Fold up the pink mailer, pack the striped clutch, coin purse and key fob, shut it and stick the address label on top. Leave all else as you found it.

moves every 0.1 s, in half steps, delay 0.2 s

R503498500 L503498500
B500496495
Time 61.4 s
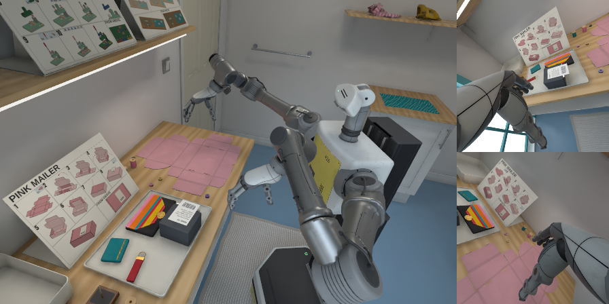C533 R480636529500600500401500488104t509490633i525612635m507613635r489613631e543624601 L530645412500600500599500511104t509510633i525388635m506387635r489387631e570617332

B498486483
B496472467
B494460453
B492450442
B490444434
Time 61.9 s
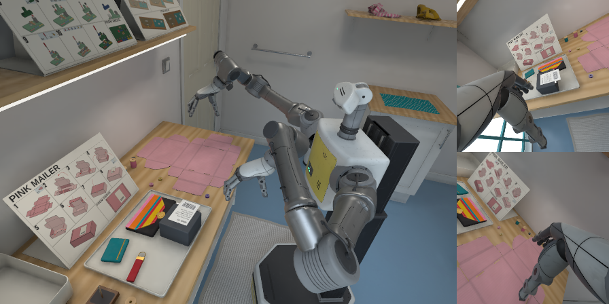C533 R485636547500600501400500496104t509490633i525612635m507613635r489613631e550624612 L526645426500600501600500504104t509510633i525388635m506387635r489387631e563617342

B490443432
B490446435
B491451442
B493460452
B496472466
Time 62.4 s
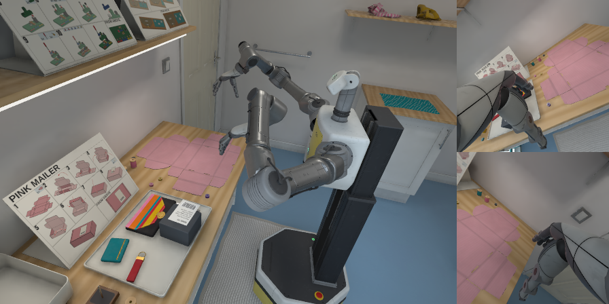C533 R511636613500600500402500520104t509490633i525612635m507613635r489613631e589623657 L522645486500600500598500480104t509510633i525388635m506387635r489387631e537617392

B499486483
hold
hold
hold
hold
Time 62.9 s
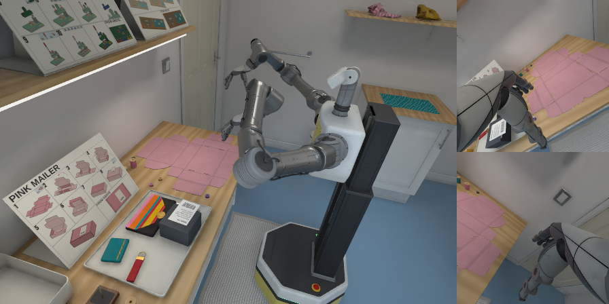C533 R523636632500600500404500528104t509490633i525612635m507613635r489613631e608624674 L524645504500600500596500472104t509510633i525388635m506387635r489387631e530617415

hold
hold
hold
hold
R503494497 L503494497
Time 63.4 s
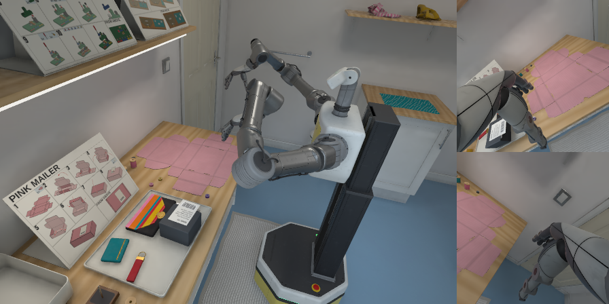C533 R523636633500600500404500528104t509490633i525612635m507613635r489613631e609624674 L524645505500600500596500472104t509510633i525388635m506387635r489387631e530617416

R503486500e496488498 L503486500e498490501
R503472500e497476500 L503474500e498476501
R502462499e497464500 L502462499e498466501
R503454497e496458498 L503454497e498460501
R503444497e493454498 L503446497e500454503
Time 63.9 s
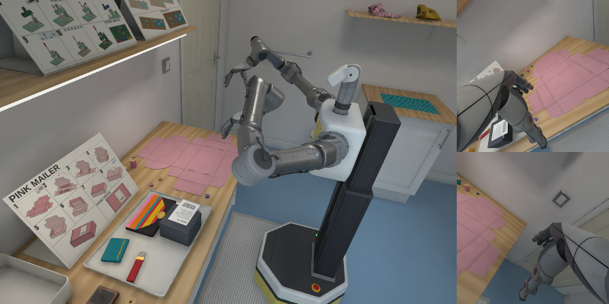C533 R523632632500600500404500528104t509490633i525612635m507613635r489613631e609621674 L524641505500600500596500472104t509510633i525388635m506387635r489387631e530614416

R502446499e493456498 L502448499e500454503
R502452499e495458497 L502452499e498458501
R502458499e497460500 L503458500e498462501
R502458499e497462500 L503460500e498462501
R502458499e496462498 L502458499e498462501
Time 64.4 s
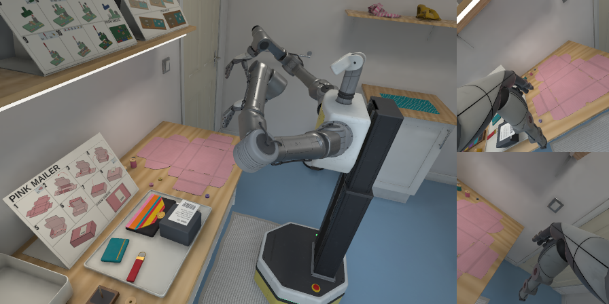C533 R523618632500600500404500528104t509490633i525612635m507613635r489613631e608608673 L524627504500600500596500472104t509510633i525388635m506387635r489387631e530602416

R503460497e497464500 L503458497e498464501
R504460499e497464500 L503460497e498464501
R503458500e497462500 L502460499e498462501
R502454499e496458498 L503456500e498458501
R502456499e496460498 L503458500e498460501
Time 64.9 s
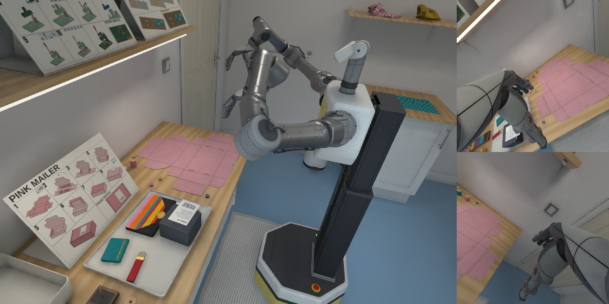C533 R523608632500600500404500528104t509490633i525612635m507613635r489613631e608597673 L524616504500600500596500472104t509510633i525388635m506387635r489387631e530591416

R503458497e496462498 L503460497e500462500
R503460497e496462498 L503458497e500464500
R503462497e496466498 L502462499e498468501
R503466500e497468500 L502466499e498470501
R502470499e497470500 L502470499e497470500
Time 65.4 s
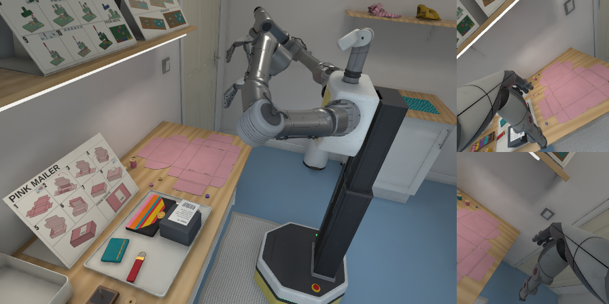C533 R523596632500600500404500528104t509490633i525612635m507613635r489613631e608586673 L524605504500600500596500472104t509510633i525388635m506387635r489387631e530579416

R502478499e498474501 L504478499e499474498
hold
R504496499 L502496499
hold
R502496499
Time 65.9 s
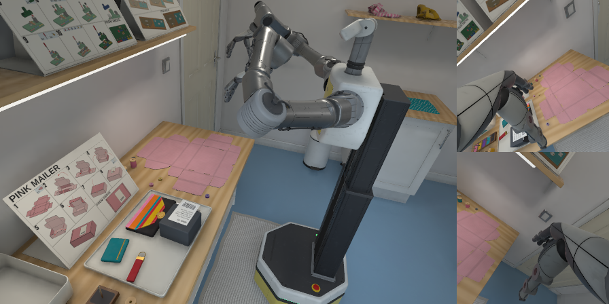C533 R523591632500600500404500528104t509490633i525612635m507613635r489613631e609578674 L524600504500600500596500472104t509510633i525388635m506387635r489387631e530572415

hold
hold
Li499500500m500505500r500501500
Li496500500m499530495r499519501
Li494500500m499557473r499551488
Li493500500m500554455r500565456
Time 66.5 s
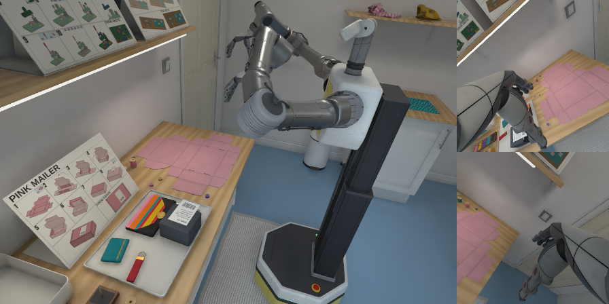C533 R523591632500600500404500528104t509490633i525612635m507613635r489613631e609579674 L524600505500600500596500472104t509510633i524387635m506392635r489388631e530572416

Lm501530454r501545447
Lm501509473r502516460
Lm501501490
Lm500501497r501501493
Lm500500499r500499495
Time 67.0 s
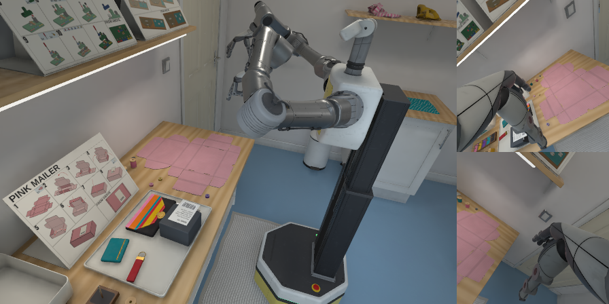C533 R523591632500600500404500528104t509490633i525612635m507613635r489613631e609578674 L524600505500600500596500472074t509510633i517388634m507453582r489457577e530572416

hold
Ri499500500m500498500
Ri497500500m499479498r499489501
Ri494500500m498453484r499455493
Ri493500500m500443458r500437468
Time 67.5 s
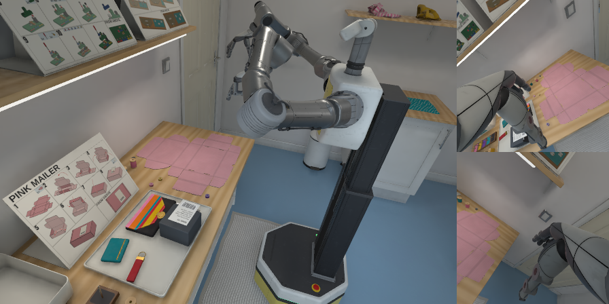C533 R523591632500600500404500528104t509490633i524612635m506611635r489613631e609578674 L524600505500600500596500472074t509510633i516388634m507453581r489456571e530572416

Rm501460455r501448444
Rm502484469r502477451
Rm501496488
Rm500499493r500501492
Rm500500495
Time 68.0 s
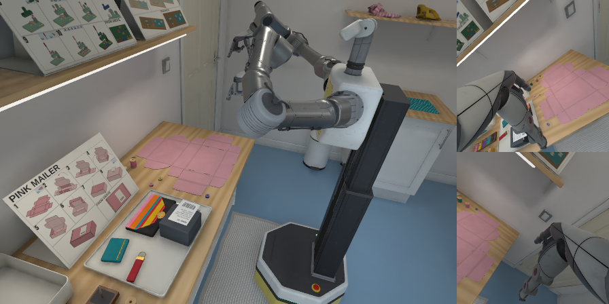C533 R523591632500600500404500528073t509490633i517611635m506547586r489543576e609578674 L524600505500600500596500472074t509510633i516388634m507453581r489456571e530572416

hold
hold
L506500500503500497500
L511506504508498491500
L519512510513494481500
L527514516518490472500e499518496
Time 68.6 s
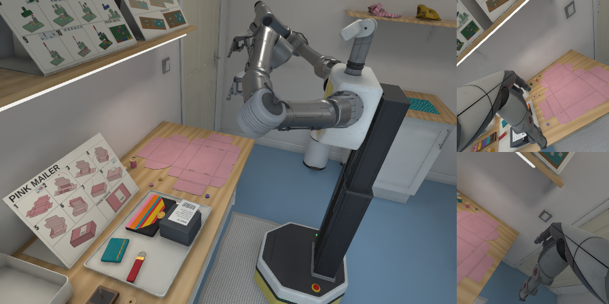C533 R523591632500600500404500528073t509490633i517611635m507547581r489544572e609578674 L524600505501600501596499472074t509510633i516388634m507453581r489456571e530572415

L532514522524486461500e502522490
L539512527530480453500e502534487
L545508530534474442500e505538485
L547498536539466429500e510540481
L541482539541458419500e511548480
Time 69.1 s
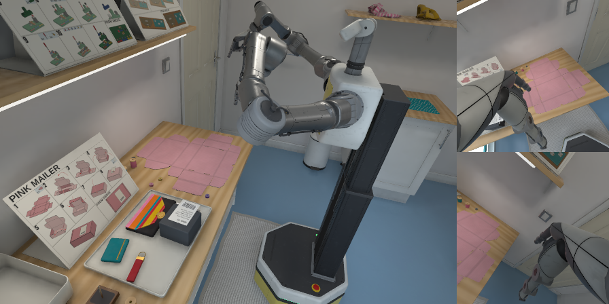C533 R523591632500600500404500528073t509490633i517611635m507547581r489544572e609578674 L532604511529593521595475481074t509510633i516388634m507453581r489456571e530578414

L528464539541450407500e513554475
L509448538541442394500e514558477
L481436533539434382500e523558472
L446430523537428371500e528562471
L406434507533426361500e532564470
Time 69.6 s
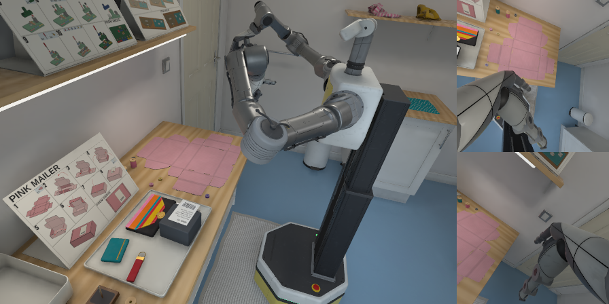C533 R523591632500600500404500528073t509490633i517611635m507547581r489544572e609578674 L542595524563536569554416494074t509510633i516388634m507453581r489456571e533589408

L365448484531424349500
L326476457529422338500
L298516428530424329500
L287562396536426324500
L295596378543428326500
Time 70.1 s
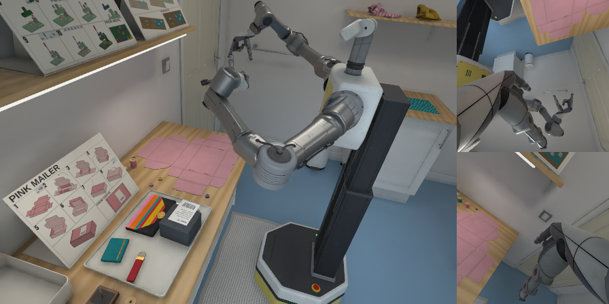C533 R523591632500600500404500528073t509490633i517611635m507547581r489544572e609578674 L509577524489465593440428466074t509510633i516388634m507453581r489456571e543604400

L328596398552434337500
L368578442556444357500e503552513
L395568477552450376500e484544527
L408564492539454395500
L422562501524460411500
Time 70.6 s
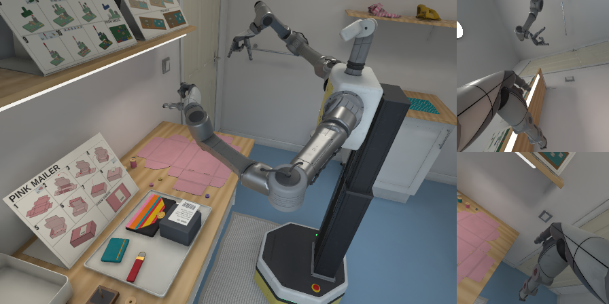C533 R523591632500600500404500528073t509490633i517611635m507547581r489544572e609578674 L456600498420521557463557427074t509510633i516388634m507453581r489456571e551616396

L440564510513466417500e452516552
L467568523506476421500e451510553
L494572536500486423500e453508553
L510586542487494432500e453510559
L514606538471508451500e455516565
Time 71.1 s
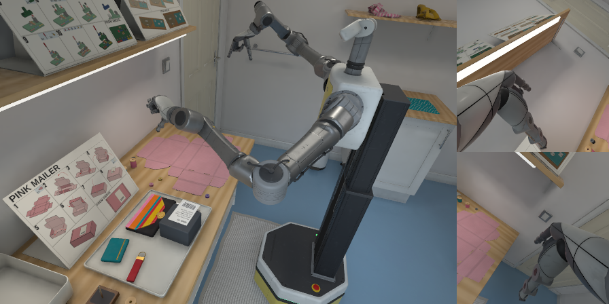C533 R523591632500600500404500528073t509490633i517611635m507547581r489544572e609578674 L438621499447573543546568443074t509510633i516388634m507453581r489456571e541621406

L512612532465522472500e463522564
L511602525467530486500e470522557
L515588524472532492500e476522552
L521572524478532493500e479518550
L522560523482530494500e481514545
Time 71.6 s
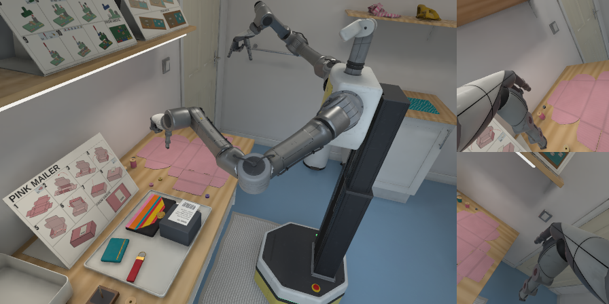C533 R523591632500600500404500528073t509490633i517611635m507547581r489544572e609578674 L441650508484595525560530426074t509510633i516388634m507453581r489456571e531626421

L523550520488526495500e484512540
L521540519490522495500e487510535
L517528514492518497500e488506529
L513520510496514498500
L510510505499508498500
